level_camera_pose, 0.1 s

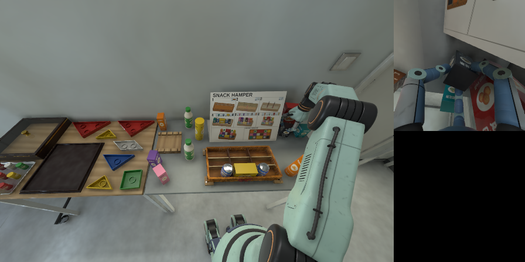R 562 614 524, 1 100 0, 29 0 96, 48, tips 0 -28 145, 30 16 146, -31 16 146. Base. Camera 1490, 0 78 63, 100 0 0
R640653381501600500529500596048t500500500i500500500m500500500 B500500500

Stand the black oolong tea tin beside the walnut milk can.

R640645381501600500529500596031t500510497i483492495m516492495
